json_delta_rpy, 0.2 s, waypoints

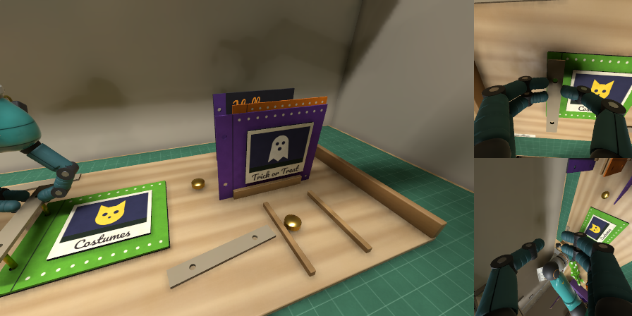R 471 -54 323, 62 40 -68, -69 -14 -71, 26, tips 0 -22 145, 12 21 146, -12 21 146. L 485 184 49, -2 3 -100, 2 -100 -3, 16, tips 0 19 129, 12 -14 130, -12 -14 131. Base. Head -19 30. Camera 193 -28 246, 82 -28 -50, -32 -95 0

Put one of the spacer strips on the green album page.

{"right": {"position": {"x": 0.1, "y": -0.5, "z": 0.0}, "grip": 0.20, "thumb": {"thumb_x": 0.0, "thumb_y": 0.2, "thumb_z": -0.3}, "index": {"index_x": 0.0, "index_y": 0.1, "index_z": 0.0}, "middle": {"middle_x": 0.0, "middle_y": -0.5, "middle_z": -0.1}}, "left": {"position": {"x": 0.6, "y": 2.3, "z": -1.3}, "rotation": {"roll": 0.2, "pitch": 0.0, "yaw": 0.0}, "grip": 0.01, "thumb": {"thumb_x": 0.0, "thumb_y": -2.5, "thumb_z": -1.4}, "index": {"index_x": 0.0, "index_y": 2.6, "index_z": -1.1}, "middle": {"middle_x": 0.0, "middle_y": 1.9, "middle_z": -0.9}}, "base": {"forward": 0.0, "left": 0.2, "turn_left": 0.0}}
